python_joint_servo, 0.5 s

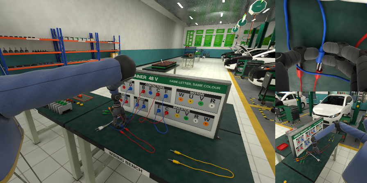R joints 99 -2 -119 85 -71 8 160, 757 121 3, 5 -18 -98, 96 26 0, 6, tips 0 -16 158, 15 12 157, -15 12 160. Torso joints 717. Base. Camera 371 -688 642, 53 78 -34, 83 -56 1
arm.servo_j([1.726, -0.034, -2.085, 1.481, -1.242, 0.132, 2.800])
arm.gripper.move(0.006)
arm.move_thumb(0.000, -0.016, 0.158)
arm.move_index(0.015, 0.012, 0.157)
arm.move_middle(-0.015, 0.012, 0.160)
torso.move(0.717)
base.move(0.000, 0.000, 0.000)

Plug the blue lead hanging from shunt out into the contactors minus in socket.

arm.servo_j([1.741, -0.037, -2.071, 1.483, -1.262, 0.147, 2.798])
arm.gripper.move(0.000)
arm.move_thumb(0.000, 0.002, 0.147)
arm.move_index(0.015, -0.001, 0.152)
arm.move_middle(-0.015, -0.003, 0.151)
